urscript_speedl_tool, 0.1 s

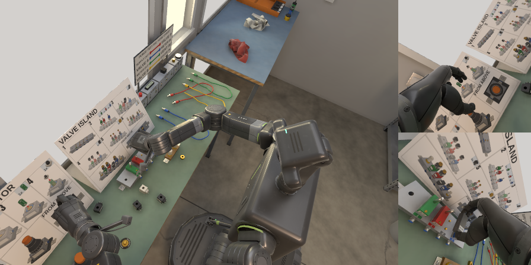R -84 967 603, 14 94 30, -91 0 42, 47, tips 16 16 125, 24 78 125, 7 78 125, -10 43 56, -22 42 51. L -270 847 263, -51 85 14, 51 43 -74, 65, tips 15 -7 124, 23 -87 125, 7 -86 125, -10 -40 66, -22 -39 59. Base. Camera 1065, 14 79 59, 99 -17 0

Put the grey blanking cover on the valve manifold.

speedl(in_tool([0.025, -0.001, 0.088, 0.00, -0.02, 0.03]), a=5) # right
rq_move(169) # right
set_thumb([0.000, 0.000, 0.000]) # right
set_index([0.000, 0.000, 0.000]) # right
set_middle([0.000, 0.000, 0.000]) # right
set_ring([0.000, 0.000, 0.000]) # right
set_little([0.000, 0.000, 0.000]) # right
speedl(in_tool([0.003, -0.002, -0.002, 0.00, 0.00, 0.00]), a=5) # left
rq_move(84) # left
set_thumb([0.000, 0.000, 0.000]) # left
set_index([0.000, 0.000, 0.000]) # left
set_middle([0.000, 0.000, 0.000]) # left
set_ring([0.000, 0.000, 0.000]) # left
set_little([0.000, 0.000, 0.000]) # left
set_base([0.000, 0.000, 0.00])
